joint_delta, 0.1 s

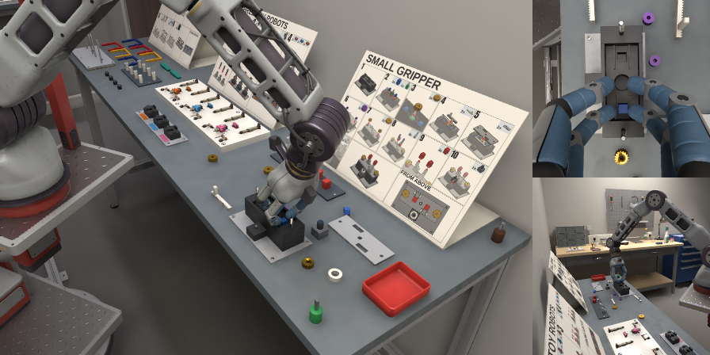R joints -11 43 95 19 62 -59, 767 168 70, -36 23 -91, 53 85 0, 13, tips 18 -15 147, 18 14 146, -18 15 147, -18 -14 146. Torso joints 439. Camera 1029 -472 619, -34 75 -56, 91 41 0

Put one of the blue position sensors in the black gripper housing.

R500492499498509504501t500500500i500500500m500500500r500498500
